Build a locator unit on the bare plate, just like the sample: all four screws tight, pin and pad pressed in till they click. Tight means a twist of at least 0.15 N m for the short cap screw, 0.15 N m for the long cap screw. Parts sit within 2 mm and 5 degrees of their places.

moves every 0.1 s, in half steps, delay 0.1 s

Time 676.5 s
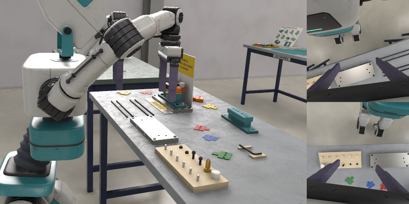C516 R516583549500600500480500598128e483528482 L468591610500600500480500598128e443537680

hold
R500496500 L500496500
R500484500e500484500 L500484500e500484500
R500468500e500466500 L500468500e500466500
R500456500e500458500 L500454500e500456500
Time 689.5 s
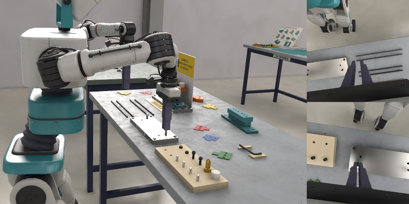C516 R519626583501600500463500593007e506536511 L474603649500600500463500593017e420545701

hold
hold
hold
R502504501
R502508501
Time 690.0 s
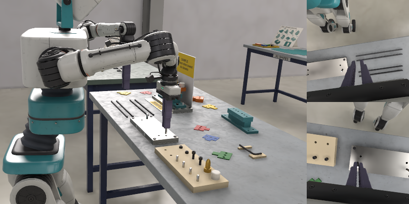C516 R519624583501600500463500593007e506536512 L474603649500600500463500593017e420545701

R500512500
R500514500
hold
hold
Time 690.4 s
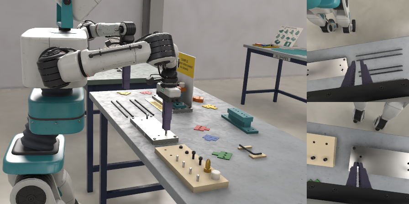C516 R519627583501600500463500593007e507537512 L474603649500600500463500593017e420545701

hold
R500512500
R500524500499500502510
R500518500
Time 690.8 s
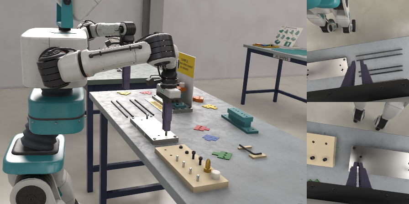C516 R519629583501600500463500593007e507539512 L474603649500600500463500593017e420545701

hold
hold
hold
hold
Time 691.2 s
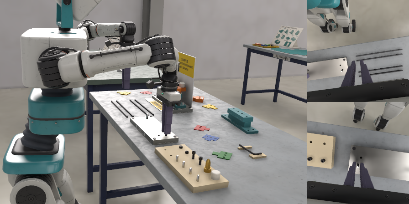C516 R519630583500600500463500593017e507539512 L474603649500600500463500593017e420545701

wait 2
R501494498500500500540
R502470496500502500540e495478491
R506446487500508500536e492464483
R527448451500522500500
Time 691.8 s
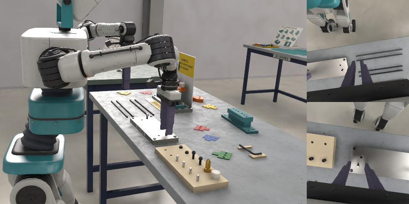C516 R520626582500600500464500593057e506535511 L474603649500600500463500593017e420545701

R548466414500536500500
R556484396500548500500
R557496394499556502500
R557498394499564502500e483496426
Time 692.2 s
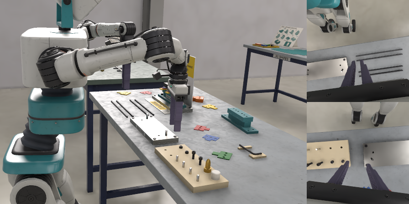C516 R530619563500600500494500600074e504533492 L474603649500600500463500593017e420545701

R558500392500568500500e481494432
R558498392500572500500
R556500392498574499500
R551500389498576499500
